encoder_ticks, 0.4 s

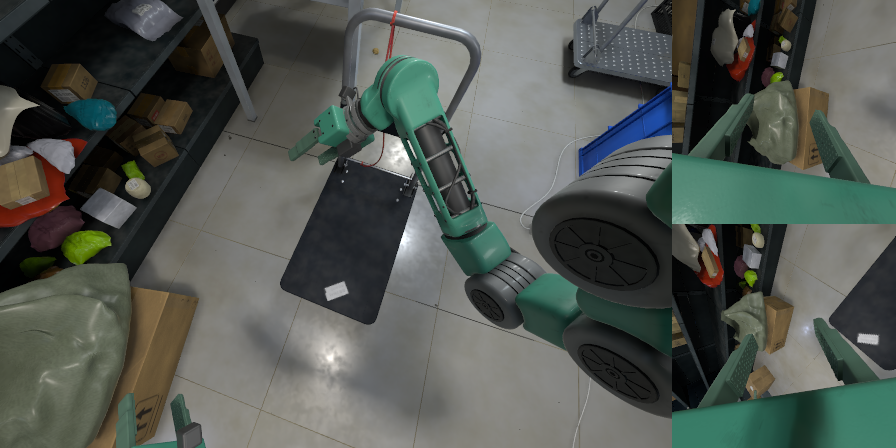R joints 35 -52 72 101 74 -113 61, 405 -343 744, 64 28 -71, -50 -56 -66, 75. L joints 6 -68 70 100 49 -59 80, 462 181 697, 80 -34 -50, -53 0 -85, 75. Torso joints 16. Base. Head -68 69. Camera 221 -52 1213, 14 -34 -93, -93 -38 0
2445,1452,2864,3198,2887,761,2746,75,2115,1279,2844,3182,2605,1377,2955,75,16,0,0,2048,1275,2830

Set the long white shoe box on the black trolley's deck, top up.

2298,1452,2696,3298,2774,1021,2861,75,2115,1279,2844,3182,2607,1377,2954,75,16,0,0,2048,1275,2830
